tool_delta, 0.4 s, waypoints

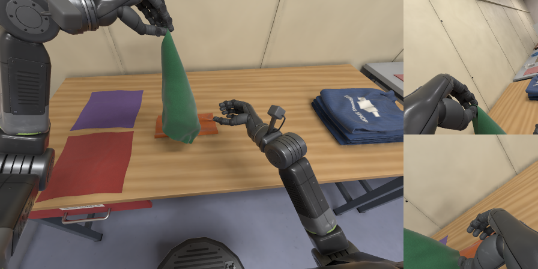R 61 376 400, -90 26 36, 37 0 93, 46, tips 15 17 124, 21 77 125, 4 78 125, -13 78 122, -27 80 109. L -81 146 415, 58 72 37, -47 67 -57, 0, tips 15 -46 121, 22 -57 125, 4 -55 124, -13 -51 122, -28 -53 110. Base. Head -6 49. Camera 1389, 0 77 64, 100 0 0

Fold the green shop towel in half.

R500500500500500500501t500500500i500499500m500499500r500499500l500499500 L503505496509524522500t502487495i498513495m500503499r500500500l500499500
